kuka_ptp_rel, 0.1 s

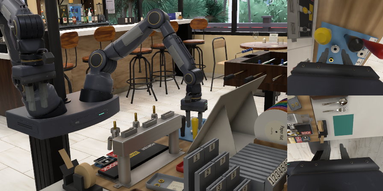R joints 1 15 -22 86 -14 73 -19, 430 -411 312, 0 0 -100, 0 -100 0, 30. L joints 12 49 -5 90 -25 39 -76, 507 315 44, 0 0 -100, -98 -17 0, 42. Torso joints 572. Base. Camera 1292 -952 579, -63 74 -25, 77 64 -4

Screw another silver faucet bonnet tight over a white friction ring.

L: PTP_REL {A1 0.15, A2 0.55, A3 -0.14, A4 0.08, A5 -0.15, A6 -0.68, A7 0.11}
